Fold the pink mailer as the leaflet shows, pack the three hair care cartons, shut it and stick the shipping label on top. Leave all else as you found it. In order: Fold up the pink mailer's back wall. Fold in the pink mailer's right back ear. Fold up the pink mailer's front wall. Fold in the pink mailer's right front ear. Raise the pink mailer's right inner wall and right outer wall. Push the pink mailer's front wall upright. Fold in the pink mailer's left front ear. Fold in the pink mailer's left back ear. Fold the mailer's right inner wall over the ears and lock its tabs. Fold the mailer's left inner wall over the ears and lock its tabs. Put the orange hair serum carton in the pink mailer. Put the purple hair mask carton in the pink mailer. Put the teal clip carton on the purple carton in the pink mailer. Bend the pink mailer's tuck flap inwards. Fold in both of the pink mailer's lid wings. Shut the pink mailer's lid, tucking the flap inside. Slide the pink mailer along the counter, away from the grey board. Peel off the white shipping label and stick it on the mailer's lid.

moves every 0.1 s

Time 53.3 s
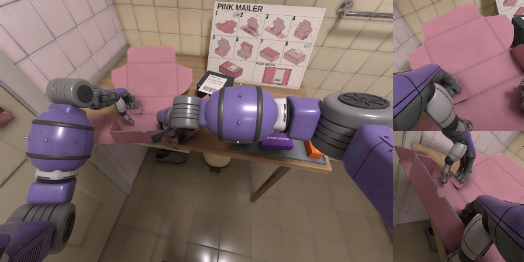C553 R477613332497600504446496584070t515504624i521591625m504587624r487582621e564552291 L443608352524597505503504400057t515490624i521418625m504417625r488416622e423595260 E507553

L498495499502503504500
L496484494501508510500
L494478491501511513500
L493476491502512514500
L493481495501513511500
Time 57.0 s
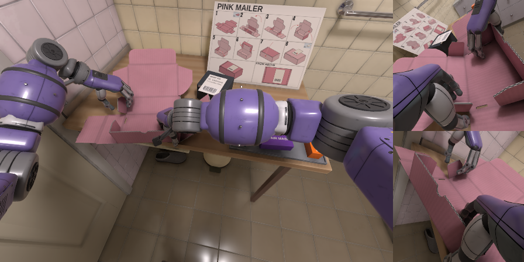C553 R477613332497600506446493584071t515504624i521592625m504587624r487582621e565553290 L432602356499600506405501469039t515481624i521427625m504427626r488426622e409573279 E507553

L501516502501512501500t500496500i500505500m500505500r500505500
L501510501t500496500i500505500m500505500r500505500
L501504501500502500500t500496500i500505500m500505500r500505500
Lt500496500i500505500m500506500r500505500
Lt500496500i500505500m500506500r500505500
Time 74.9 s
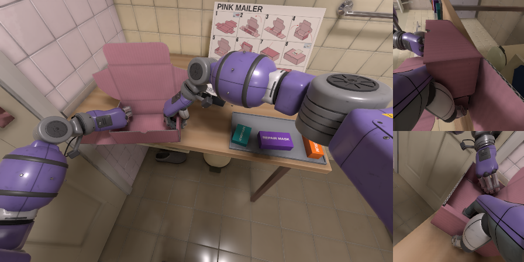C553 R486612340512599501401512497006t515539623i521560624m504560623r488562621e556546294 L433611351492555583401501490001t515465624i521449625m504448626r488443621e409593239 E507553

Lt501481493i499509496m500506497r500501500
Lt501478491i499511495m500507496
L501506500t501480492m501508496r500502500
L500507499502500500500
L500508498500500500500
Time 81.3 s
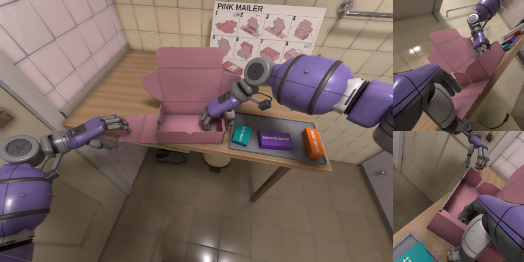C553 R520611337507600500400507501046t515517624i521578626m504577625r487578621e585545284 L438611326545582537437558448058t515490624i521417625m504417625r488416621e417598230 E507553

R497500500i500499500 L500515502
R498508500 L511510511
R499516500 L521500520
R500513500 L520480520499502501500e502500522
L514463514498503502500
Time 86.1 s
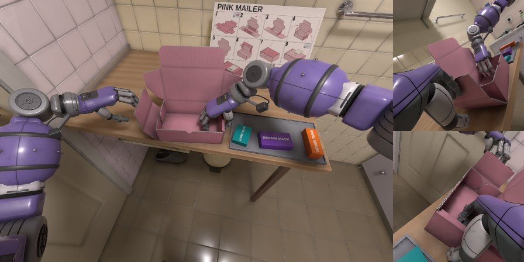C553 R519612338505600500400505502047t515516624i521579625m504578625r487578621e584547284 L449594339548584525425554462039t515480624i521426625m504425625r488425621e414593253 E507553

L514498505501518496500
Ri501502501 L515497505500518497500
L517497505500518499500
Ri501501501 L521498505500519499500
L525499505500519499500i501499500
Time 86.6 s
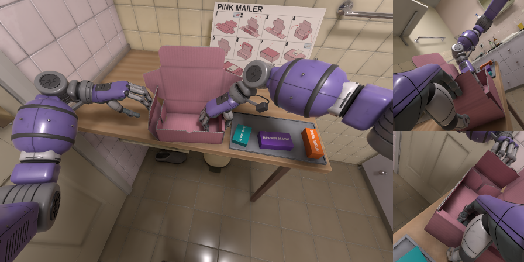C553 R519612338505600500400505502047t515516624i521578625m504578625r487578621e584547285 L459593341558581507420559491039t515480624i521426625m504425625r488425621e417587269 E507553

Ri500501501 L528504504500515503500
Rm500500501 L532512502500510508500
L528516501500506513500i500499500
L519516501501502516500
L510514501501500518500
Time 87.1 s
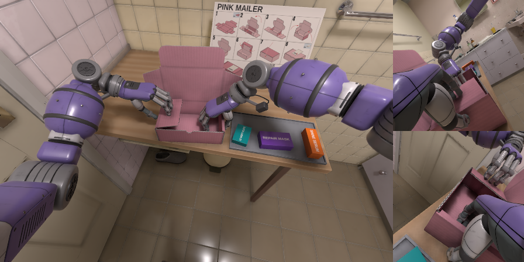C553 R518612338504600500400504502047t515516624i521578626m504578626r487578621e584547285 L472598341544590497411544506039t515480624i521426625m504426624r488425621e423584278 E507553

L505514500501500519500m500499501
Rm499500500 L503513501501500519500
Rm500500499 L502512501501500519500m500500501
Ri501501500 L500509501501499515500
Li500501500
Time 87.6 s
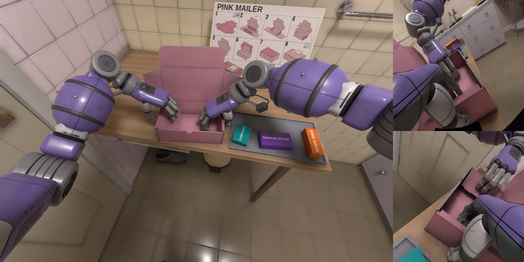C553 R518612338504600500400504502047t515516624i521578626m504578625r487578621e584547285 L473604341512599500401512506040t515480624i521425625m504424625r488425621e423581280 E507553

L499502501500500502500
L500501501i499501500
Ri500500501m500500501 Lm500502500
L500503501500500502500t500496500i499500500m500501499r500505500
L501507501500500507500i500499500
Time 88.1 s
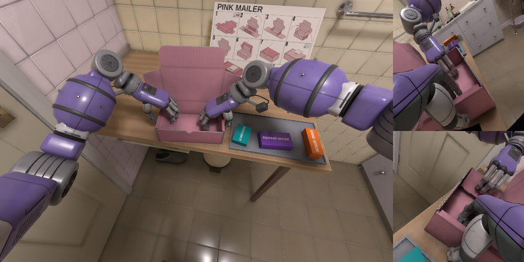C553 R518612338504600500400504502046t515516624i521578625m504577625r487578621e584547285 L473605341508600500401508506038t515479624i520425625m504425625r488427621e423581281 E507553

Ri501500501 L501510501500500512500
Ri501500501 L501511501501500513500t500497500m500499500r500499500
L501512501501500512500t500497500
L501511501501500512500
L501508501500500510500t499497500
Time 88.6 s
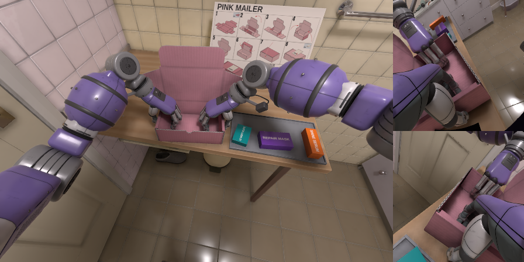C553 R518612338504600500400504502046t515516624i521578626m504577625r487578621e584547285 L472610341485599502401485506035t516474624i521424625m504424625r488427621e425580283 E507553

L500505501
Ri500499500 L499502501t500498500
Lt500497500
L498501501500500499500
Rm501500500 L498501501500500497500
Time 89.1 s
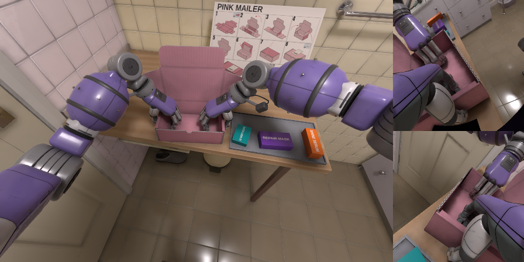C553 R518612338504600500400504502046t515516624i521578625m504577625r487578621e584547285 L472611341484599502401484506032t515471624i521424625m504424625r488427621e425579283 E507553

L498500501500499496500t500496499i500504500m500501500
L497500501499499496500m500502500
L497501501499500496500t501496499i500505500
Ri501499501 L497501501500500495500t501495499i500505499m500503500
Rm500501500 L497500501500500495500t501495499i500505499
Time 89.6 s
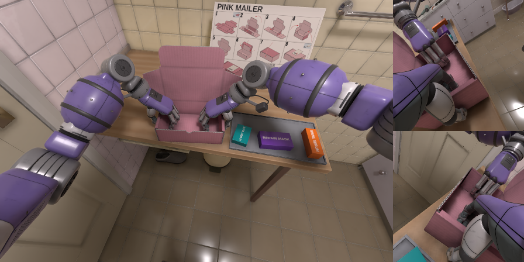C553 R518612338504600500400504502046t515516624i521578625m505577625r487578621e584547285 L471611341493600501400493506027t515467623i521426625m504425625r488426621e423580281 E507553

Rm499501500 L497500501500500496500t500495499i500506499m500503500
Rm499500500 L497500501499500496500t500494498i500507499m500504499r500502500
L497500501499500495500t500494498i500508499
L497500501500500495500t501493498i500508499m500505499r500503500
L497500501500500496500t501493498i500509499r500503499
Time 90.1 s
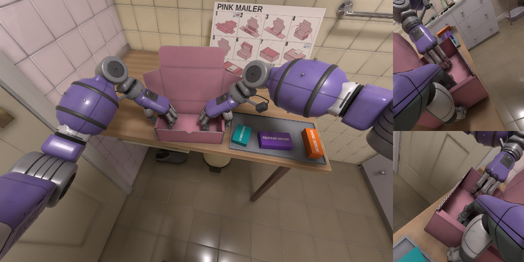C553 R518612338504600500400504502046t515516624i521578626m504577625r487578621e584547285 L470611341501600500400501506023t515464623i521426626m504426625r488427622e422581280 E507553

L497500501500500497500t501492498i500510498m500506499r500504499
Ri500498500 Lt501491497i500511497
Lt501490497i499512497m501507498
Lt501489497r500504499
Lt501488496i499513498m500508498
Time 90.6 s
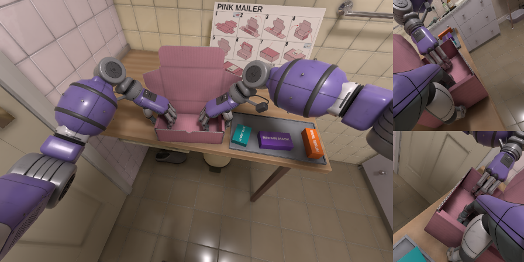C553 R518612338504600500400504502046t515516624i521578625m504577625r487578621e584547285 L470611341504600500400504506021t515463623i521427625m504427625r488427621e422581279 E507553

Lt501487495i500513497
Lt501486495i500514497m500508498r500504499
L498500501500500498500t502485494i500514496m500508497r500504499
L499499501500500497500t502485494
Rm501501501 L499499501500500497500t502484494i499514497m500507498r500503500
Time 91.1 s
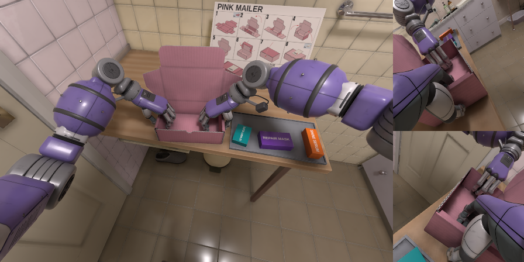C553 R518612338504600500400504502046t515516624i521577625m504577625r487578621e584547284 L469611341506600500400506506013t515460622i521432624m504431624r487431620e422582279 E507553

L500498501500500497500t502484494r500503500
Ri500498501 L500498501499500497500t502483493i499513497m501506499r500503500
L500499501499500497500t502481492i500514496m501506498r501504499
L500499501500500498500t502480491m500507498r501504499
Rm500502501 Lt502479491i500513496m500506498
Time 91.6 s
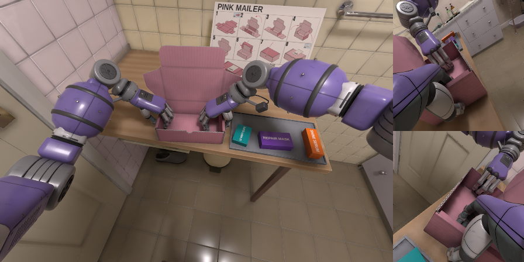C553 R518612338504600500400504502045t515516624i521577625m504576625r487578621e584547284 L469611341511599499401511506004t515457621i521438624m504437623r488436620e422582279 E507553

Lr500501500
Ri500499501 Lt503480491i499512496m500504499
Rm500503500 L502498501500500501500t502483493i499510497
L503499501501500506500t501488495i500508498m500502500
L503500501501500511500t501491497i500506499r500500501
Ri501500500m499500500 L502501501500500513500t501493498i500504499m500501500
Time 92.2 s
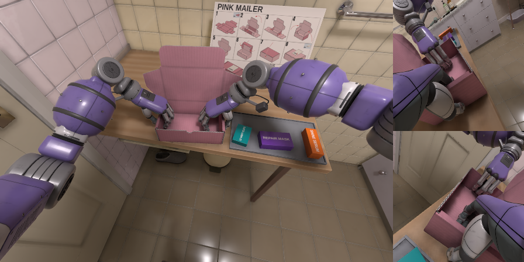C553 R518612338504600500400504502047t515516624i521577626m504579625r487578621e584547285 L469611341502600501400502506005t515457622i521438625m504437624r488436620e422581280 E507553

Rm500499500 L502502500500500512500t500495498i500503499
Rm500498500 L501504500501500508500t500494498i500504499m500502500
L501505501500500504500
L501505501499500502500t500495498
R504512498499500497500m500498500 L500506501500500502500i500503499
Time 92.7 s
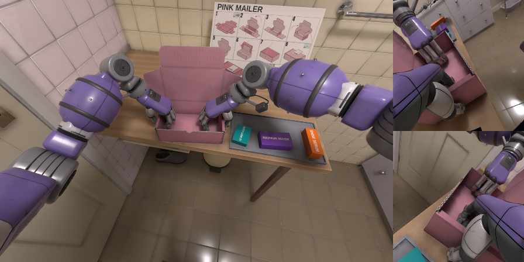C553 R518612338504600500400504502047t515516624i521577625m504579625r487578621e584547285 L469612341489599501401489506006t515458623i521438625m504437624r488436621e423580282 E507553

hold
Rm500497500
L500503500t500495499
Lt500496499
Ri500501501 L500501501
hold
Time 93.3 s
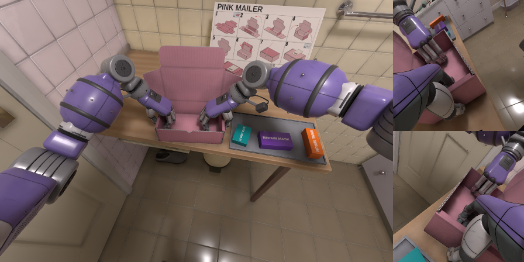C553 R518612338504600500400504502045t515516624i521577625m504576625r487578621e584547285 L469612341488599501401488506006t515459623i521437625m504437624r488436621e423580282 E507553

Rm499500500 L500501501i499502500
Rm500501500
R504508499t500497500i501503500m500504500r500503500 Lt500496499m500501499
R503488499t500492500i501510500m500509500r500508500 Lt500499500i500501500
R502464498500500497500i501511500 Lt500501500i501500500m500499500r500499500
R504447495501501499500i500506500e515470498 Lt500501500i501499500r500498500
R512450489500502500500i499500500m500502500e522472491 Lt500502500i501498500m500497501r500497500
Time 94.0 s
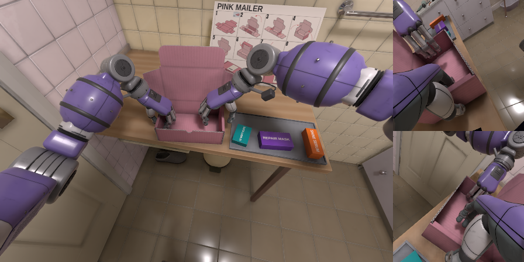C553 R520599337506600500400506502062t515509624i521588626m504584625r487585621e588540284 L469612341488599501401488506008t515460623i521437625m504436624r488435621e423580281 E507553

R530467486500503500500e530482482 Lt500503500i500497500r500497500
R546484487500504501500i500498500e536492473 L500497500500500499500t500504500i500496500m500496500r500497500
R554496489499504501500e534498471 L501479498500500496500m500499500r500499500
R556499490499504501500e531498470 L500460497499500493500t500507500m500501500r500501500
R555500490500504501500 L497456498498497492500t500507501i499500500r500502500
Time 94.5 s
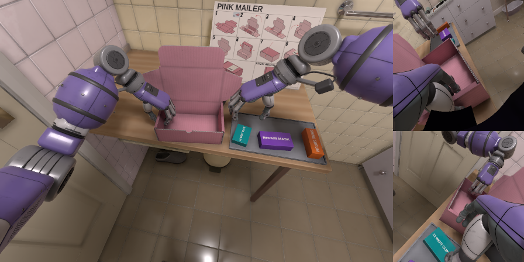C553 R543590330505600500401505510062t515508624i521585626m504585625r487586621e605535270 L469603340494600501400494506017t515465623i521432625m504433625r488432621e421578282 E507553

R555500490500504501500 L493461499497493493500t500507501i500502500e485485504
R554500490499504501500 L489475501496488495500r499501500e482488499
R554500490500504501500 L485488502495484497500i500501500m500499500
R556500490500504501500 L484493502494482498500
R556500490500504501500 L484493502494482499500t501501500
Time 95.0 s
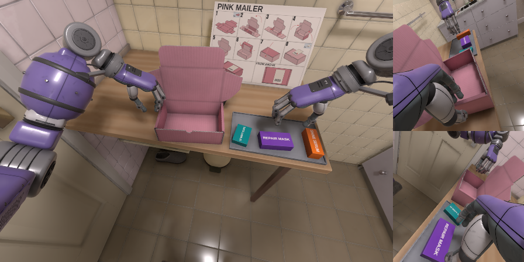C553 R574589324502600500402502517062t515508624i521585626m504585625r487586621e617535253 L464590341503600493402502482023t514472624i521434625m504434625r487433621e414574281 E507553

R555502490500504501500 L484493502494482499500
R551507491500505501500e508498483 L484493503494483498500
R536525494499505501500 L484493504494483498500
R519539497500504500500 L484494505494483499500
R507530499500502500500 L485495509495483499500
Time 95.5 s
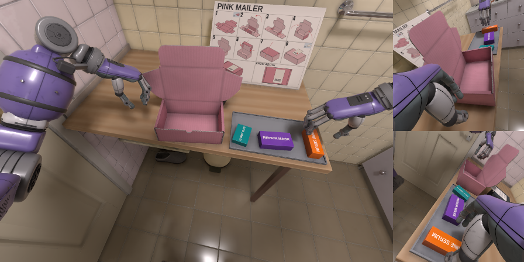C553 R596599320500600500403500526062t515508624i521585626m504585625r487586621e620537246 L455585342510598484413501451024t515472624i521434625m504433625r487433621e409573279 E507553

L486496512495483499500
L486496513494482499500
L487496512494482499500
R500501500 L487497513495483498500
L487497513495483498500
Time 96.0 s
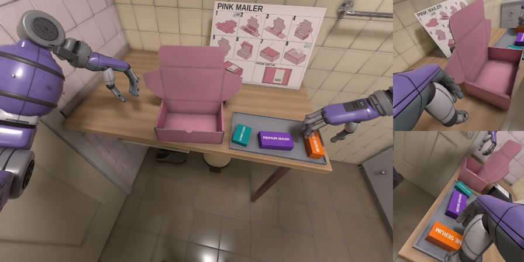C553 R596601320500600500403500526062t515508624i521585626m504585625r487586621e620538246 L448583349519596478434496425024t515472624i521434625m504433625r487433621e408571279 E507553

L486496512495483499500
L487496512495484499500
L492498508497490499500
L498499502499497500500
hold
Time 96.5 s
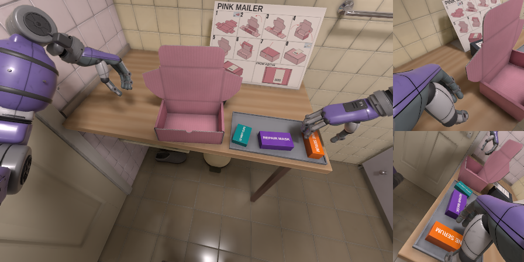C553 R596601320500600500403500526062t515508624i521585626m504585625r487586621e620538246 L443582353526594476452491413024t515472624i521434625m504433625r487433621e407569280 E507553

hold
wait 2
R500499499
R501499499 L500500499
hold
hold
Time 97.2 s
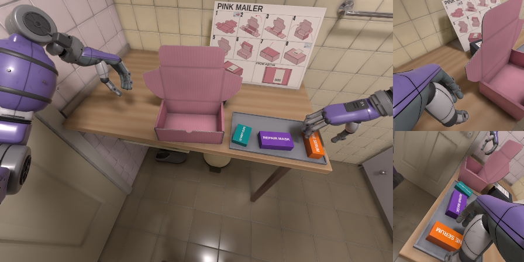C553 R596601319500600500403500526062t515508624i521585626m504585625r487586621e620538245 L443581353526594476452491413024t515472624i521434625m504433625r487433621e407569280 E507553

hold
R498509500500494500500t500506501i500495500m500495500r500495500
R496518499500489500500
R497522499500492500500m500495500r500495500
R499521500t500504500i500495500m500495500r500495500
